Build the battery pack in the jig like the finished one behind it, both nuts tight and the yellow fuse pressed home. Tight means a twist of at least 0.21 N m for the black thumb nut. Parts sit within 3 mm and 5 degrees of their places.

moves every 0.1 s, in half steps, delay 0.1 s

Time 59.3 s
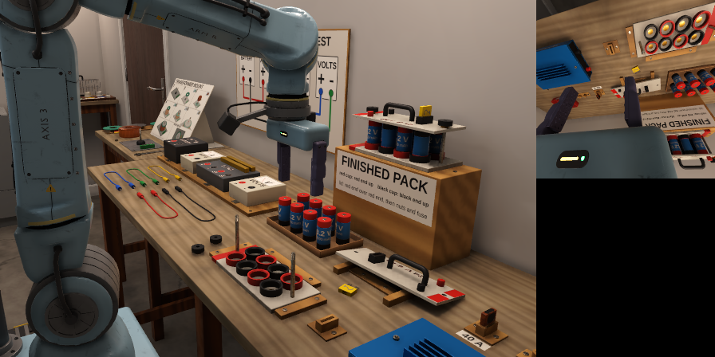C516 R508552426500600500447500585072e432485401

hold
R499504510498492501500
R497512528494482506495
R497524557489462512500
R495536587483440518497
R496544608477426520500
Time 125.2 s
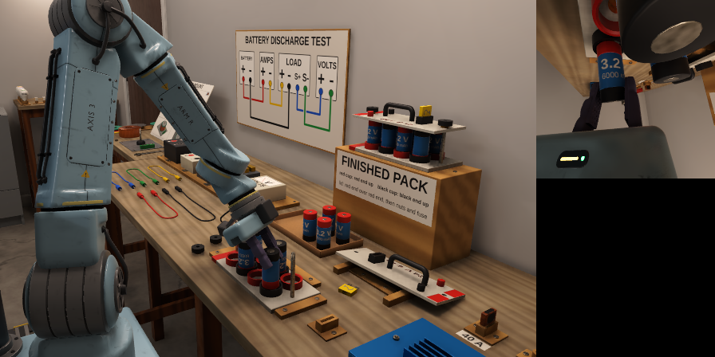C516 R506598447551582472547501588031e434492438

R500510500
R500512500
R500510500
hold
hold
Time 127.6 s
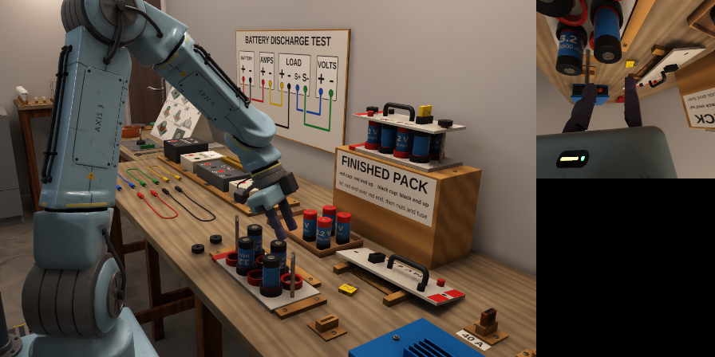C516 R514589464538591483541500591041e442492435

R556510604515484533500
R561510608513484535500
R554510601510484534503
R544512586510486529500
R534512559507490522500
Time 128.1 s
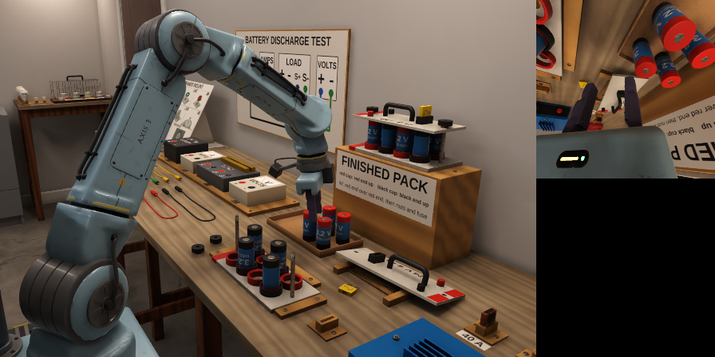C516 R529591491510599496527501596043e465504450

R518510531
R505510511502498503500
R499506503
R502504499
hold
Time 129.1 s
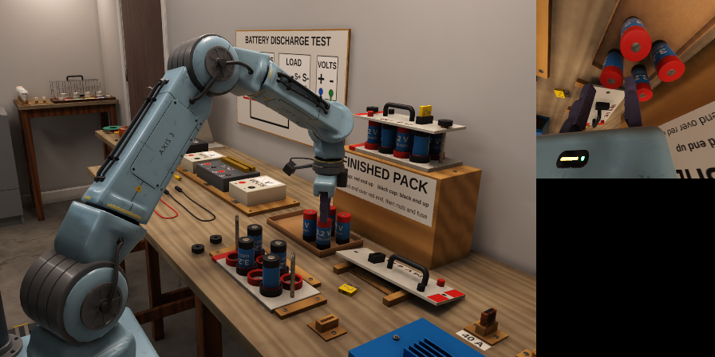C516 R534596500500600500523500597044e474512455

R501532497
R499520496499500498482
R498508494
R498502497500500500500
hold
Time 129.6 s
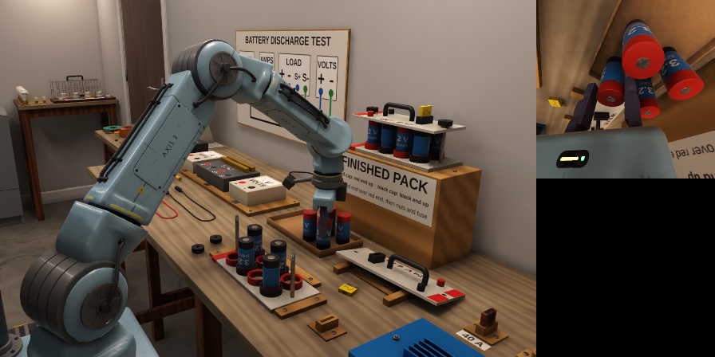C516 R533603499500600500523500597033e475513457

hold
hold
hold
R500494500500500500490
R499488498
R499476498
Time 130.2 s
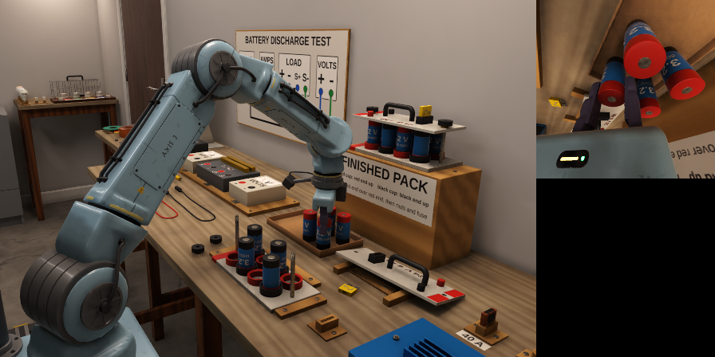C516 R533603499500600500523500597031e475513456

R495468496
R477466484
R455472467
R430478448
R413484433
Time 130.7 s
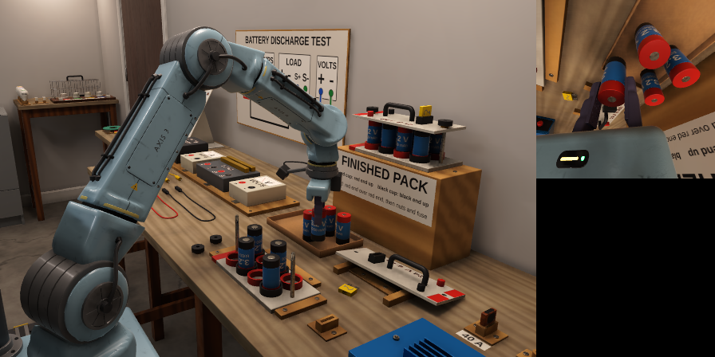C516 R528595495500600500523500597031e470507451

R405486428
R406488430
R421496442
R444504458
R469514477
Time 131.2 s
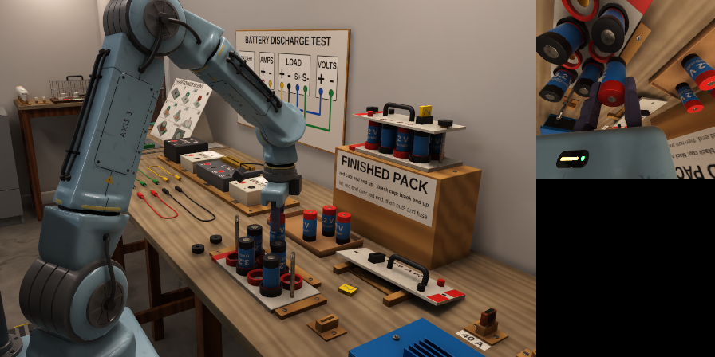C516 R505592477501600501523499597031e454493435

R487518492
R499516498
R500510500
R500504500
hold
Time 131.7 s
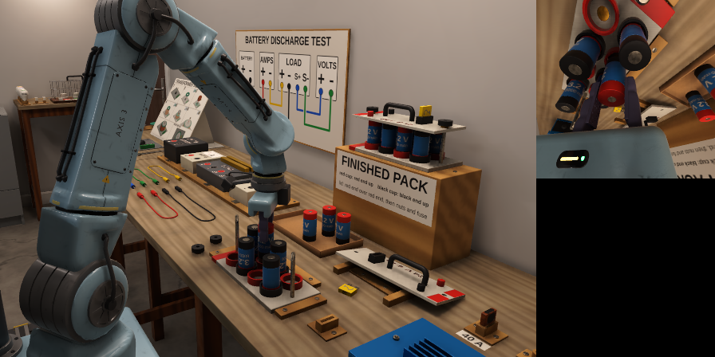C516 R501596474500600500523500597031e453493434

hold
R500502500
R502506499
R503508501
R500508500
R500510500
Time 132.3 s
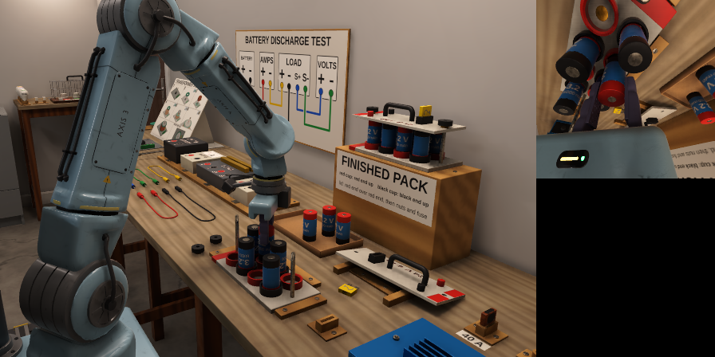C516 R501598474500600500523500597031e453493434

R500512500
R500512500
R500510500
R500508500
hold
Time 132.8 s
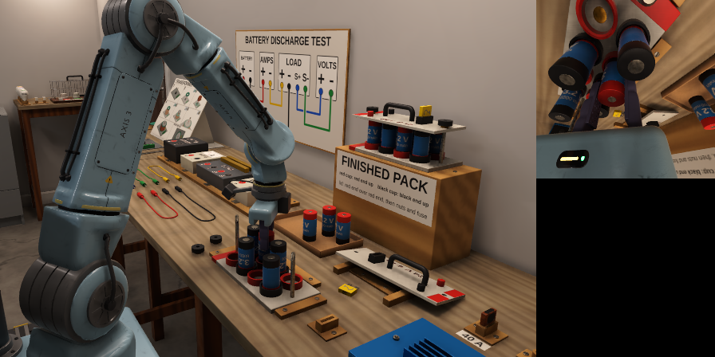C516 R501601474500600500523500597031e455494436

hold
R500500500499500498510
R499500503499500498507
R501500504500500500500
hold
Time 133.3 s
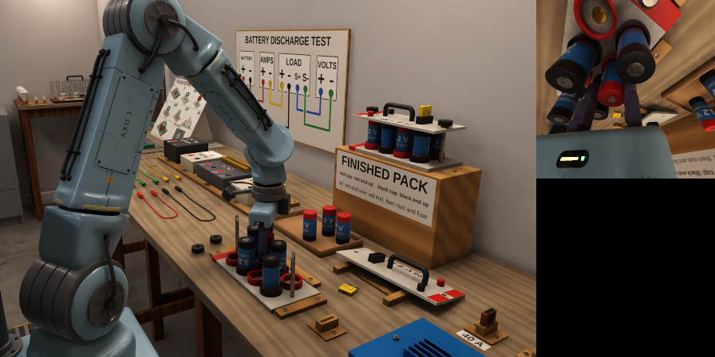C516 R501601474501600500523500597038e455494437

hold
hold
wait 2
R500492500
R500482500
R501466502
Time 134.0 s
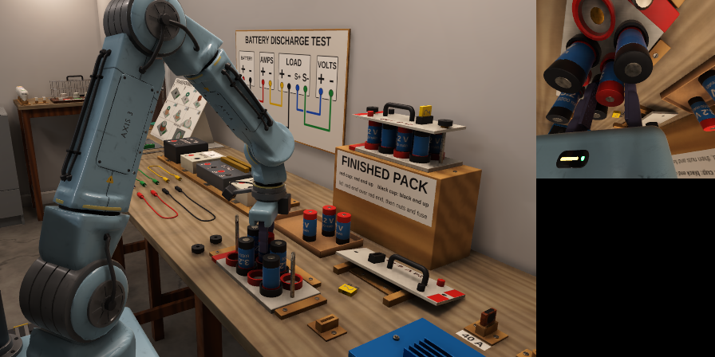C516 R501601475501600500523500597038e455494437

R504456507
R521458525499500496500
R539466546498500494503
R561480572497500492500
R578490587498500489500
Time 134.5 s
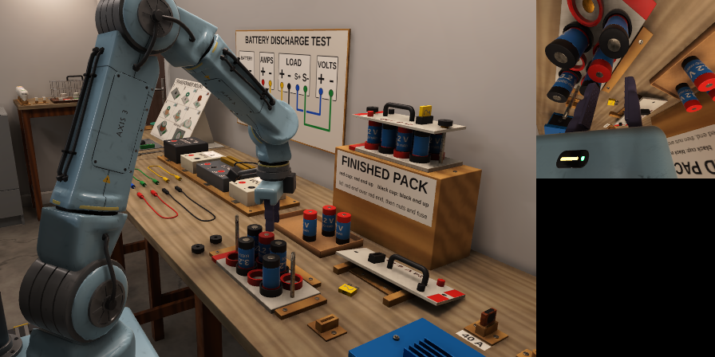C516 R506591480503600499523500597039e453494436

R584500596497500488500
R584504596497500485500
R584508596497500485500
R582512592498500487503
R570512578498500489500
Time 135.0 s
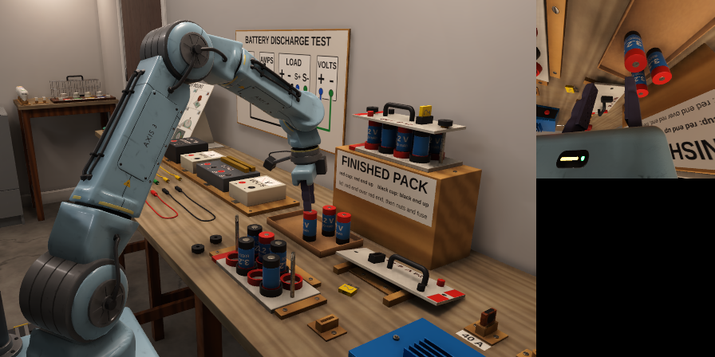C516 R527590505514599496523501597041e464508457

R553510559499500491500
R529510534
R510510512
R502506503
R500504500
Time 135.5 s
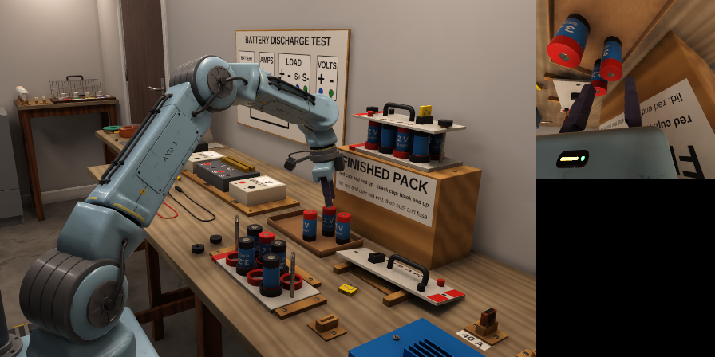C516 R539593518520598495523500597044e472521467

hold
hold
hold
R500510500
R502524499
R502536499
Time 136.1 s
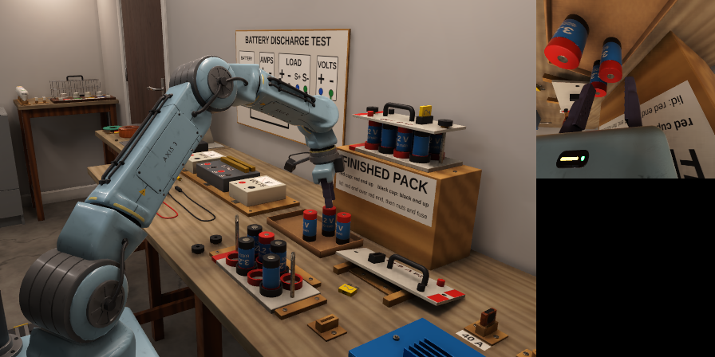C516 R539594518520598495523500597044e472521467

R500538500
R499532498
R499520496500500500482
R498508494
hold
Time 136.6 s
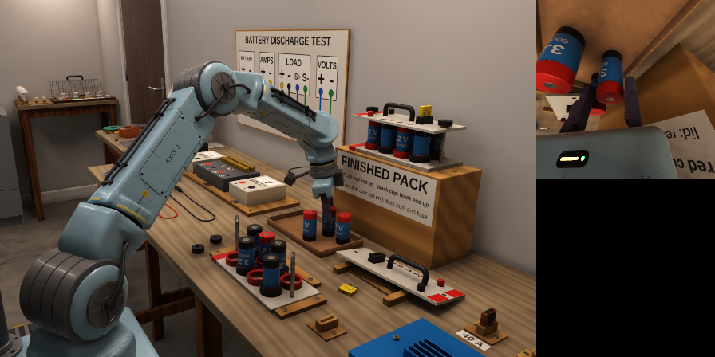C516 R539602518520598495523500597041e473523469

R499500498
hold
hold
R500488500500500500490
R500472500
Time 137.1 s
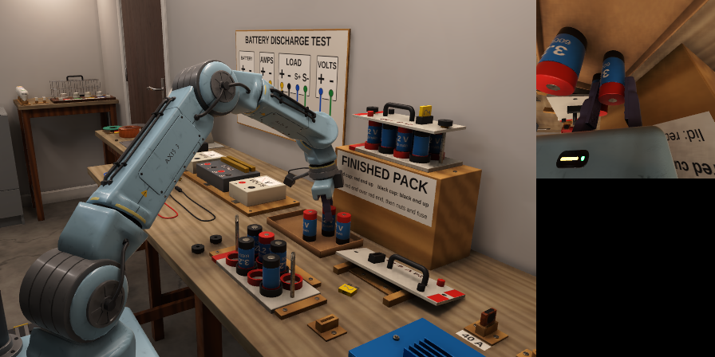C516 R539603517520598495523500597031e473523469

R500444500
R499424498
R491416494
R482422488
R465436475
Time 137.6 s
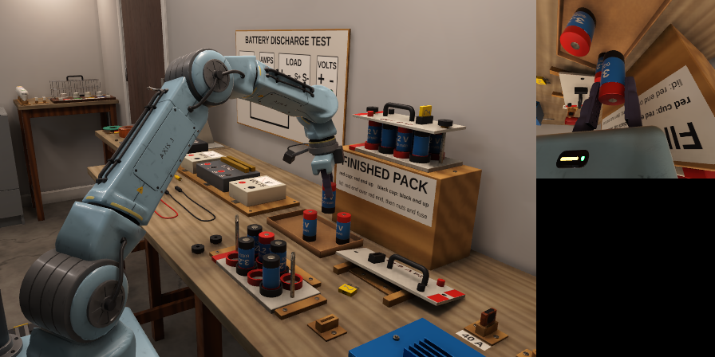C516 R538585516520598496523500597031e470518465

R445454459
R425474444
R408488431
R400496427
R395500423
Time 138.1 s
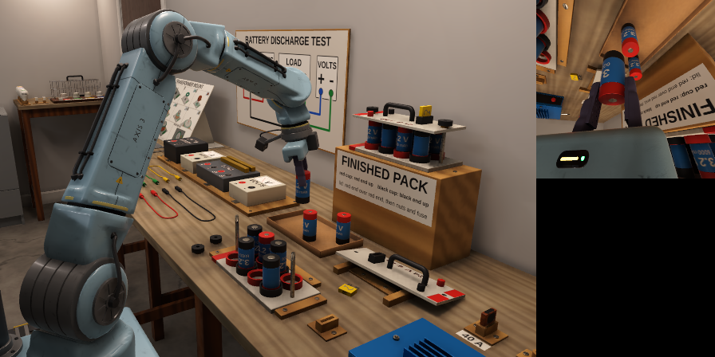C516 R519577503520598496523499597031e457502452

R395502423
R398504424
R408510431
R419520441
R441536457
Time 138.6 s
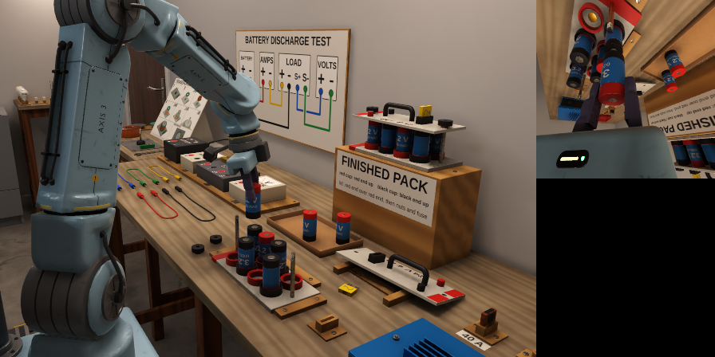C516 R493579483521598496523499597031e441489429

R464550474
R483560489
R493562497
R499550498
R500532500
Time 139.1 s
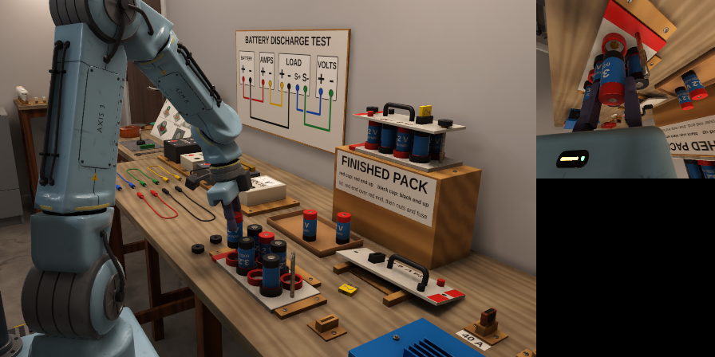C516 R486593478520598495523500597031e440489428

R500514500
hold
hold
hold
R502500499
R502504499
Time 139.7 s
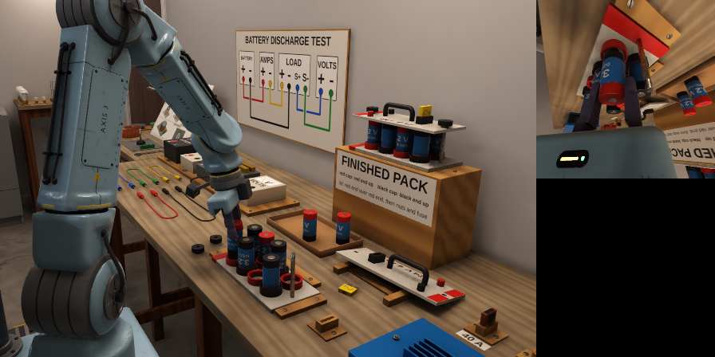C516 R486596478520598496523500597031e441490431

R502508499
R500510500
R500510500
R500510500
R500510500
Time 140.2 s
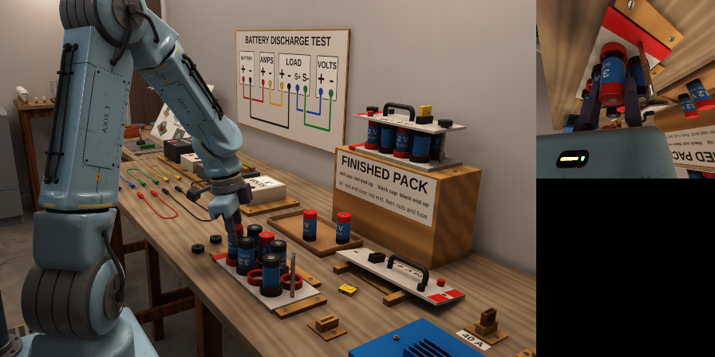C516 R486599478520598495523500597031e441491433

R500510500
R500510500
hold
hold
hold
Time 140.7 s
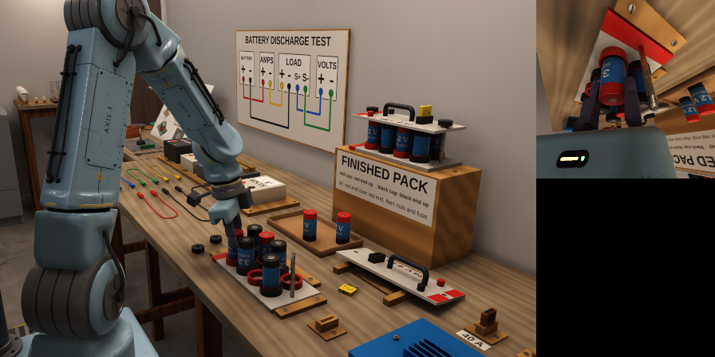C516 R486601478520598495523500597031e442492435

R502500503500500500510
R501498504500500500507
R501498504
hold
hold
hold
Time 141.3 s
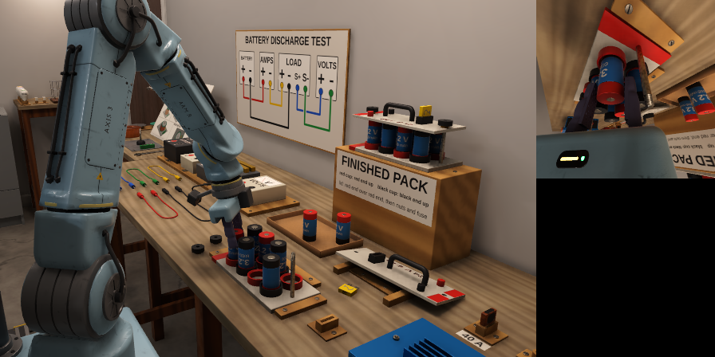C516 R486601478520598495523500597038e442492436

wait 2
R499490498
R500474500
R503454501
R510444508
R536452529501500504500
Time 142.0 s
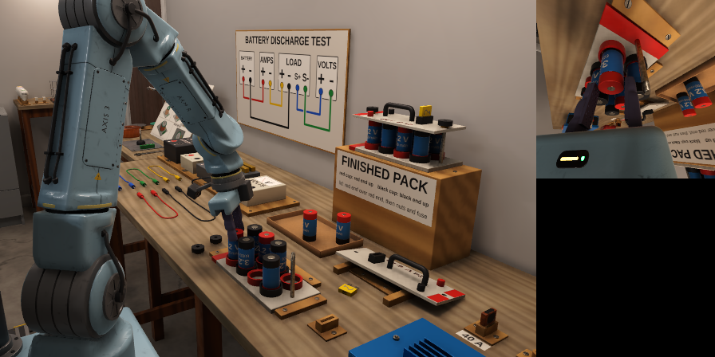C516 R486595478520598495523500597038e441490431

R565470553502500511503e524516544
R587490572503500512500
R598502581504500514505
R606512586504500517500
R607516583503500515500
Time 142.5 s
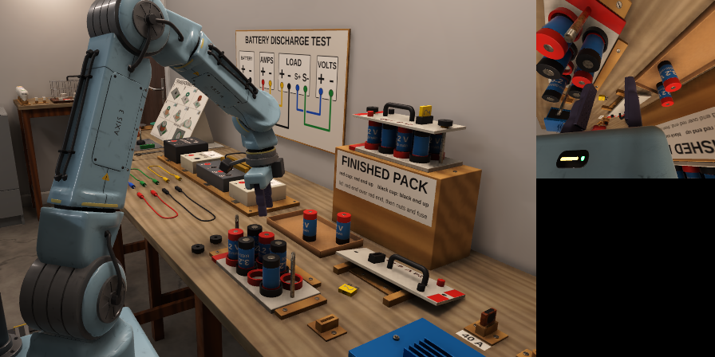C516 R504588493511599497523500597043e450496443

R594516575503500512500
R575516561504500509500
R546514537504500507500
R518510517
R506506506
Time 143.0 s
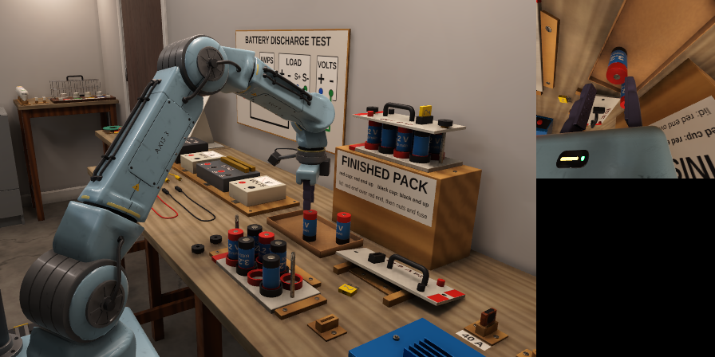C516 R526592511500600500523500597043e469512459

R501504502
hold
hold
hold
R500512500
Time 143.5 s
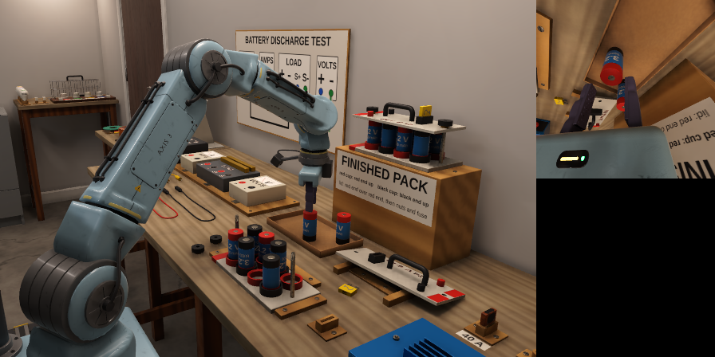C516 R527593511500600500523500597043e470513460

R500524500
R500536500
R499540498
R499532496
R499520496500500500483
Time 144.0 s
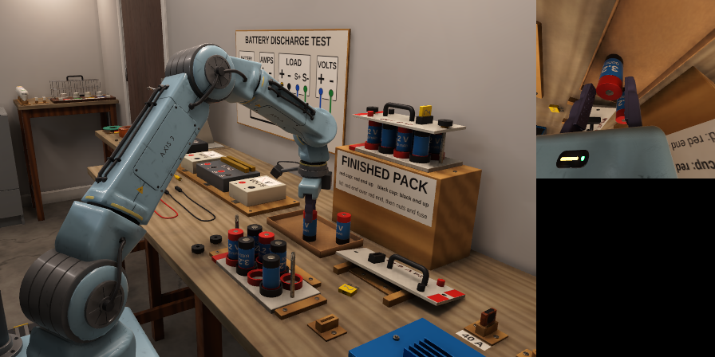C516 R527601511500600500523500597043e471515462

R499510496
R498504497
hold
hold
hold
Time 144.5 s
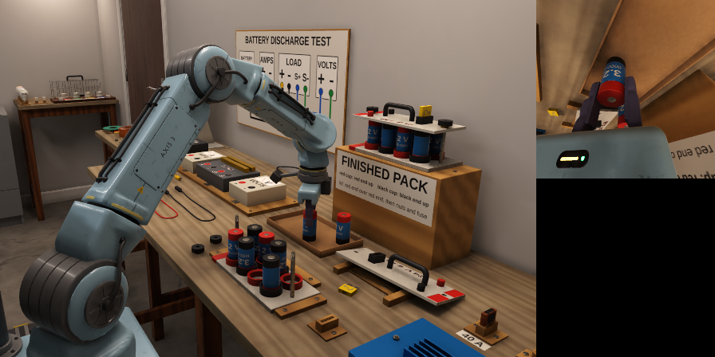C516 R526603510500600500523500597031e472516462

hold
R500498500500500500490
hold
hold
hold
R500494500
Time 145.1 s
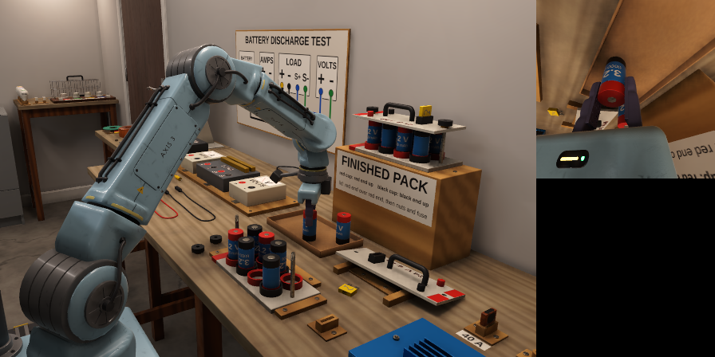C516 R526603510500600500523500597031e472516462

R500488500
R501476497
R497464492
R485454474
R471450452
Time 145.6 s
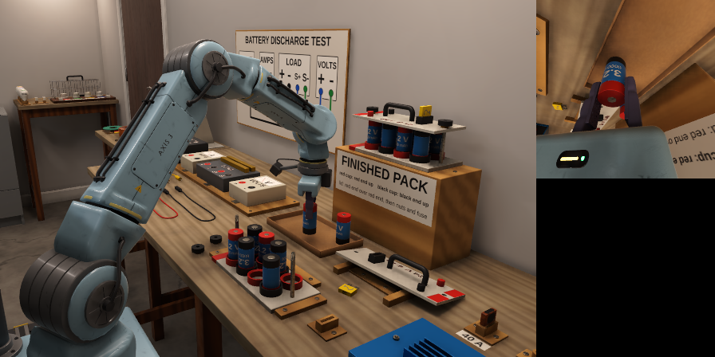C516 R526597509500600500523500597031e470514460

R457448427
R448448410
R444446400
R443448398
R442460397
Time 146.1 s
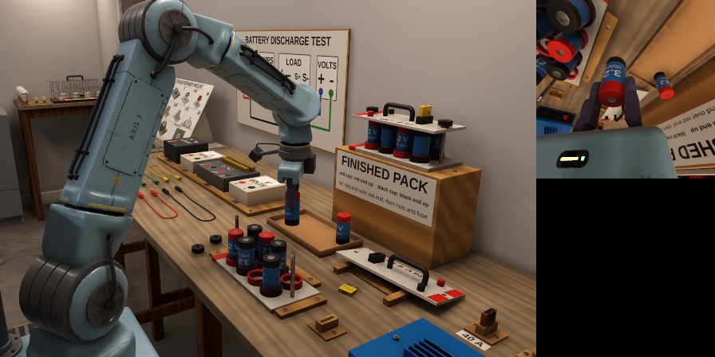C516 R513583487500600501523499597031e459498442

R441472395
R444492400
R449510411
R465534439
R480554465
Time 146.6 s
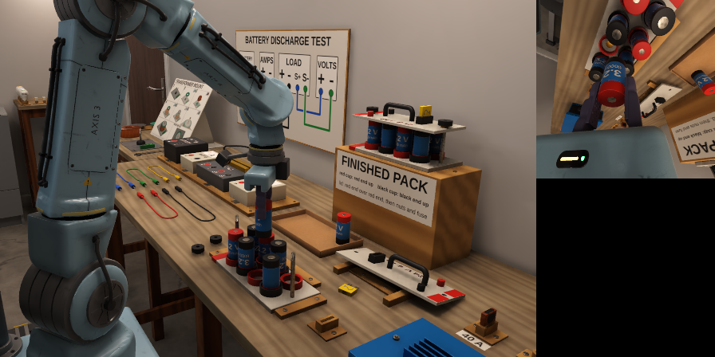C516 R499580461500600501523499597031e445487418

R494564487
R499562496
R500548500
R499528498
R499512498
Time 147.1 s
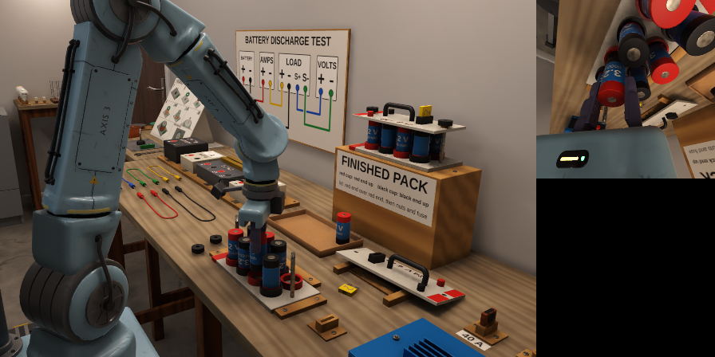C516 R497595458500600500523500597031e449489422

hold
hold
hold
R501500502
R501504502
R500510500
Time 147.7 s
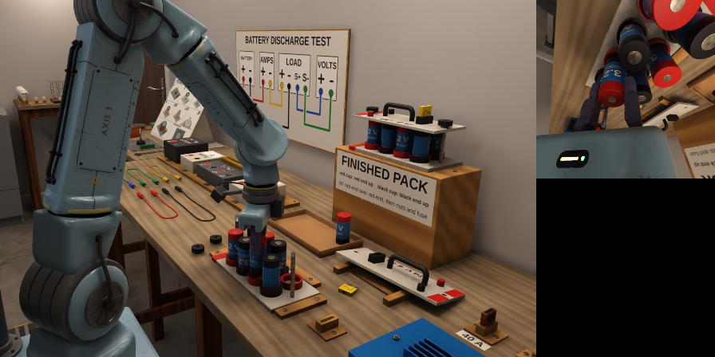C516 R498596458500600500523500597031e449489423

R500512500
R500510500
R500510500
R500510500
R502510499
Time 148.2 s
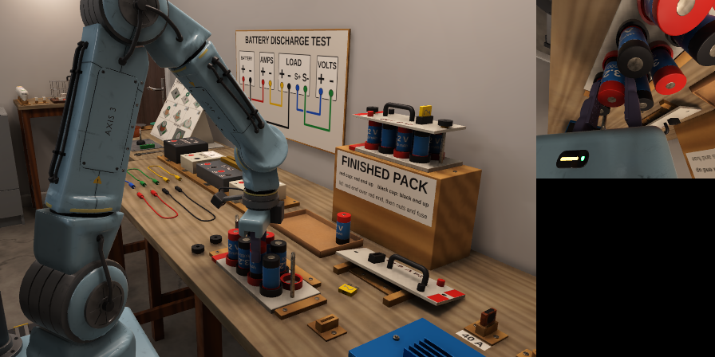C516 R498600458500600500523500597031e451490425

R500508500
R500504500
hold
hold
R501500502500500500510
R501500504500500500507
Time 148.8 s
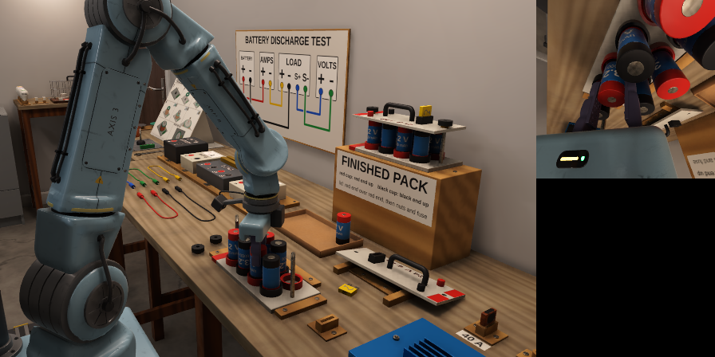C516 R498601458500600500523500597031e452490426

hold
hold
hold
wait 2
R500490500
R501478502
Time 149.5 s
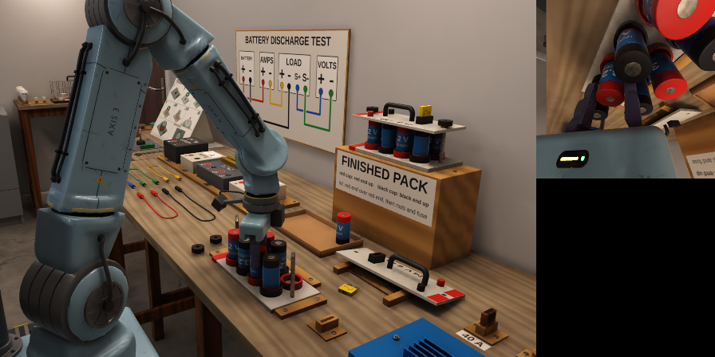C516 R498601459500600500523500597038e452490427

R503460505500498500500
R509450511500492500500
R527458530500474500500
R549474557500456500503
R569492579500440500500
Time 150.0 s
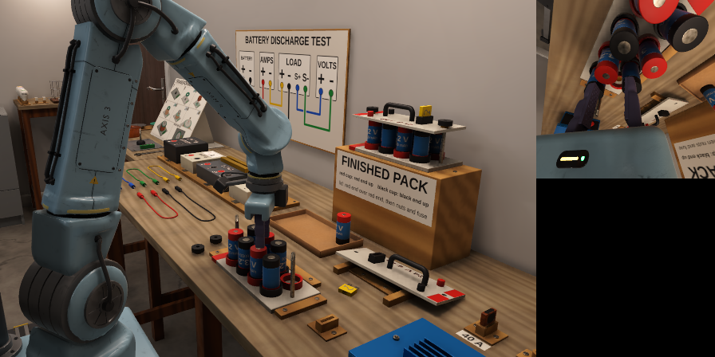C516 R501591462500600500514500599038e450489423

R581500591500428500504
R584506593500424500500
R587506594500422500500
R586504592500422500500
R588506591502424499500
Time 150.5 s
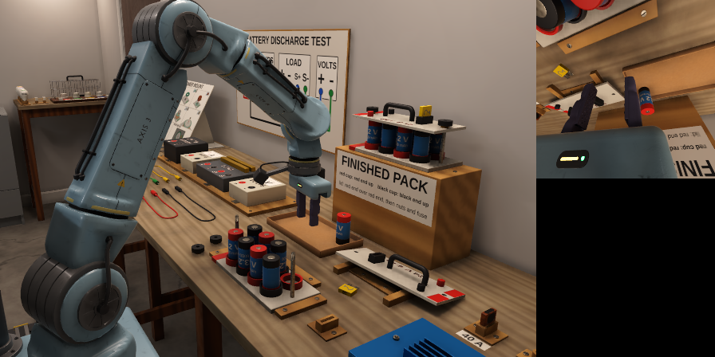C516 R521590486500600500451500587042e467500440

R577508578502434499500
R564508561502446499503
R538508537502466499503
R517508515500486500503
R506506506500496500500
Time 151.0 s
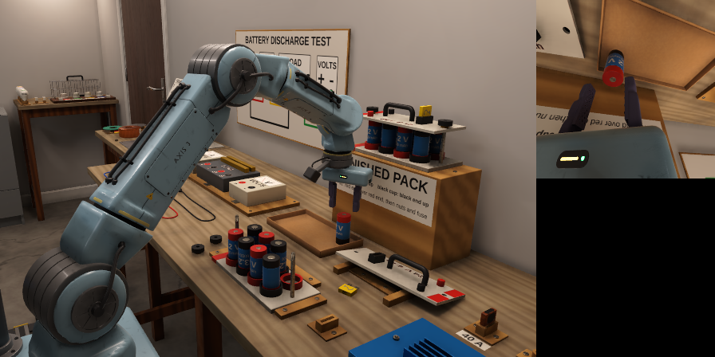C516 R539592504500600500413500549045e483514451

hold
R500502500
hold
hold
R500512500
